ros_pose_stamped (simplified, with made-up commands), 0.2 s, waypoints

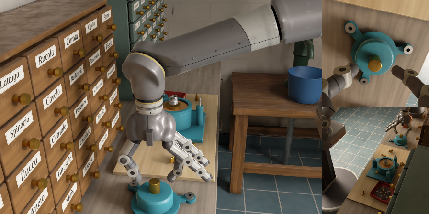R 587 348 937, -3 0 -100, -98 -21 3, 61, tips 0 -43 176, 30 124 157, 0 41 178, -30 125 157. Camera 394 1028 1453, 22 -88 -43, -97 -24 -2
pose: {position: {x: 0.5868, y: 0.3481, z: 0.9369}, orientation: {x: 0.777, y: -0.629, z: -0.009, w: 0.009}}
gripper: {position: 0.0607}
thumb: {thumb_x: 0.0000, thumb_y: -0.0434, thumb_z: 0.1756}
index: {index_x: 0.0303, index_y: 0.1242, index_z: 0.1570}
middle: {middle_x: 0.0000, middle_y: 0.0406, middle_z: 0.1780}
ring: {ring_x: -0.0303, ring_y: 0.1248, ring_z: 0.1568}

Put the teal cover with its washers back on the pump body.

pose: {position: {x: 0.5874, y: 0.3478, z: 0.9205}, orientation: {x: 0.777, y: -0.629, z: -0.008, w: 0.009}}
gripper: {position: 0.0396}
thumb: {thumb_x: 0.0000, thumb_y: -0.0313, thumb_z: 0.1756}
index: {index_x: 0.0303, index_y: 0.1243, index_z: 0.1569}
middle: {middle_x: 0.0000, middle_y: 0.0284, middle_z: 0.1780}
ring: {ring_x: -0.0303, ring_y: 0.1244, ring_z: 0.1572}
